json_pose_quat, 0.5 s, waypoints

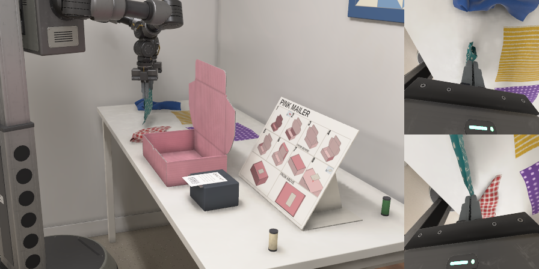R 473 -60 925, 0 1 -100, 75 -67 -1, 2. L 602 84 924, -1 0 -100, 74 -67 -1, 2. Base. Camera -785 -1880 1412, 63 72 -29, 75 -66 1
{"right": {"position": [0.473, -0.060, 0.925], "rotation": [0.003, -0.913, -0.409, 0.000], "gripper": 0.002}, "left": {"position": [0.602, 0.084, 0.924], "rotation": [0.001, -0.914, -0.406, 0.006], "gripper": 0.002}, "base": [0.000, 0.000, 0.000]}

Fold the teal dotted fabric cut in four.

{"right": {"position": [0.473, -0.072, 0.925], "rotation": [0.003, -0.943, -0.334, -0.001], "gripper": 0.000}, "left": {"position": [0.623, 0.049, 0.923], "rotation": [-0.002, -0.944, -0.330, 0.003], "gripper": 0.000}}
